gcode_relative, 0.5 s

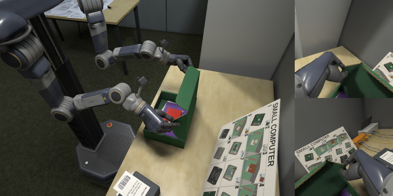R 592 -147 199, 71 44 -55, 53 -85 1, 0, tips 15 41 123, 17 53 126, 6 45 63, -10 43 56, -22 42 51. L 593 146 199, 71 -44 -55, -53 -85 0, 0, tips 14 -41 123, 16 -53 126, 6 -45 62, -10 -43 56, -22 -42 51. Base. Camera 688 -553 786, -30 62 -73, 93 35 -9

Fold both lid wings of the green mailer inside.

T1 G91 G1 X-7.3 Y12.7 Z0.3 A0.1 B-0.2 C-8.1 S0.0
T1 M100 (thumb) -3.8 -9.6 2.5
T1 M100 (index) -1.9 16.7 6.1
T2 G91 G1 X-7.0 Y-13.3 Z0.5 A0.1 B-0.3 C8.1 S0.0
T2 M100 (thumb) -3.8 10.0 3.3
T2 M100 (index) -2.5 -17.2 5.9
